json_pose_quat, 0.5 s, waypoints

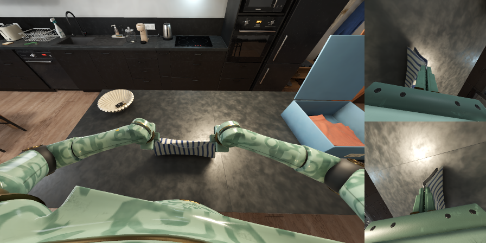R 432 -96 181, 41 6 -91, -90 -13 -42, 2. L 392 212 181, 42 6 -91, 90 13 42, 2. Base. Head 10 50. Camera 91 13 713, 63 11 -77, 17 -99 0
{"right": {"position": [0.432, -0.096, 0.181], "rotation": [0.161, -0.738, 0.640, -0.140], "gripper": 0.002}, "left": {"position": [0.392, 0.212, 0.181], "rotation": [0.141, 0.640, 0.738, 0.162], "gripper": 0.002}, "base": [0.000, 0.000, 0.000], "head": [0.172, 0.872]}

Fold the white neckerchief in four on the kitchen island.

{"right": {"gripper": 0.003}, "left": {"gripper": 0.000}}
